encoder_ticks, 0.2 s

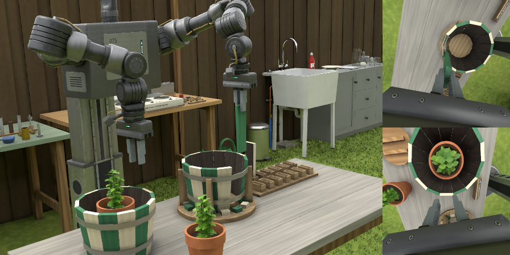R joints 103 40 -118 117 -67 -1 -105, 460 -281 277, 1 0 -100, -100 0 -1, 30. L joints 111 12 -115 88 -70 21 -104, 563 121 378, 0 1 -100, -100 0 0, 11. Torso joints 893. Base. Camera 1523 -1237 684, -64 73 -22, 76 65 -4
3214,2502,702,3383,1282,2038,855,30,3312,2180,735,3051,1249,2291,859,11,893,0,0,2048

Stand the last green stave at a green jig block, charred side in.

3214,2501,702,3383,1282,2038,856,30,3304,2101,731,2980,1265,2313,780,0,893,0,0,2048
